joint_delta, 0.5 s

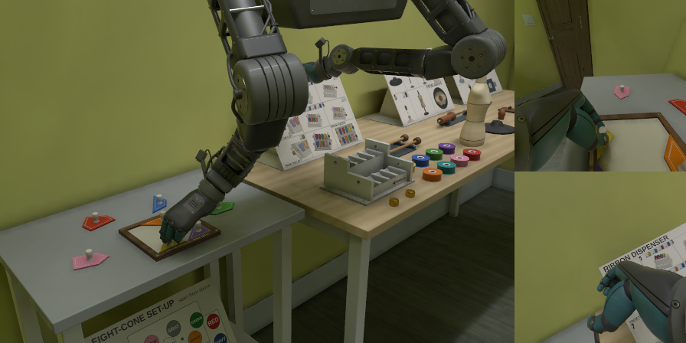R joints -48 14 -4 137 27 -25 46, 340 -143 275, 37 76 -54, 90 -44 0, 50, tips 15 14 124, 21 79 125, 4 79 126, -12 80 122. L joints -52 11 -13 107 -55 -69 164, 134 342 34, 49 15 -86, 32 -95 2, 3, tips 15 -34 124, 16 -59 126, 7 -44 63, -10 -42 56. Torso joints 571. Base. Camera -777 756 580, 75 -55 -37, -60 -80 -2

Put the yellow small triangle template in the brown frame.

R500500500500500500500499t500500500i500500501r500500500 L499500501497501502501498t500497499i500503499m500499500r500499500 B500500500
